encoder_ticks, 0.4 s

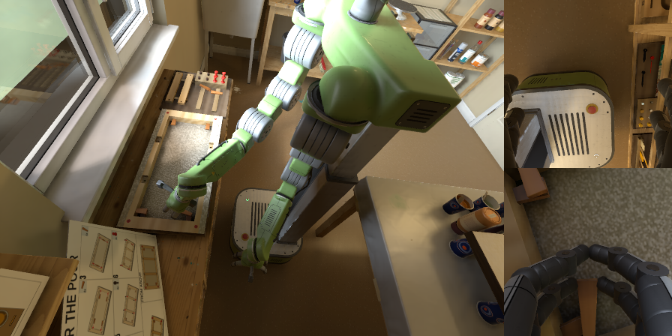R joints -56 22 39 32 125 105 -51, 475 218 820, 37 -11 -92, -29 -96 0, 0, tips 18 -5 146, 18 8 146, -18 16 147, -18 -18 147. L joints 66 -32 13 90 156 83 -96, 148 349 572, 0 0 -100, 99 -11 0, 126, tips 18 74 147, 18 -74 147, -18 -74 147, -18 74 147. Torso joints 687. Base. Camera 278 571 1636, -9 -57 -82, -99 -5 14
1413,2303,2493,2412,3472,3243,1473,0,18,-5,146,18,8,146,-18,16,147,-18,-18,147,2798,1683,2194,3067,3823,2995,952,126,18,74,147,18,-74,147,-18,-74,147,-18,74,147,687,0,0,2048

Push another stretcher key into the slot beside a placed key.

1414,2295,2503,2416,3481,3256,1464,0,18,-3,145,18,5,144,-18,9,145,-18,-11,145,2798,1683,2194,3067,3823,2995,952,126,18,74,147,18,-74,147,-18,-74,147,-18,74,147,687,0,0,2048
